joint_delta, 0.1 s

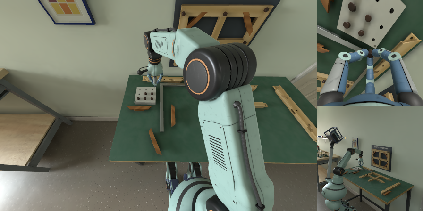R joints -24 33 66 -5 70 25, 538 238 84, 0 0 -100, 100 1 0, 11, tips 0 -13 146, 12 7 145, -11 6 146. Torso joints 183. Base. Camera 49 211 560, 55 1 -83, 1 -100 0

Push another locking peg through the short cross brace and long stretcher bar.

R555465548509484444489t500511495i486492492m514492492 B500500500
